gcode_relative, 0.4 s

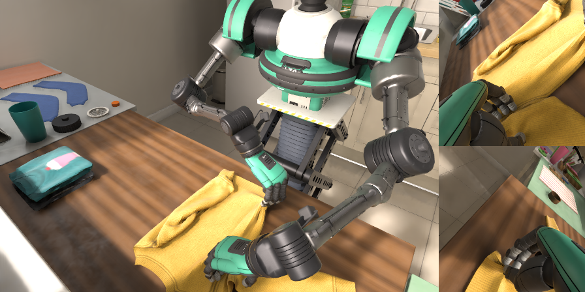R 380 105 32, 0 0 -100, 0 100 0, 0, tips 16 44 122, 23 57 126, 5 53 124, -12 49 122, -28 51 110. L 601 158 16, 0 0 -100, 0 100 0, 37, tips 16 -23 123, 21 -74 125, 4 -77 125, -13 -73 122, -28 -75 109. Base. Camera 874 333 563, -64 -51 -58, -63 78 0

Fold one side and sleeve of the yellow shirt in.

T1 G91 G1 X0.2 Y-0.1 Z0.6
T2 G91 G1 X-0.3 Y-2.3 Z-0.1 A0.0 B0.0 C0.0 S0.0
T2 M100 (thumb) 1.9 -17.6 -4.4
T2 M100 (index) -0.8 14.1 -2.8
T2 M100 (middle) 0.0 10.5 -1.1
T2 M100 (ring) 0.0 7.4 0.0
T2 M100 (little) -0.1 7.4 0.0
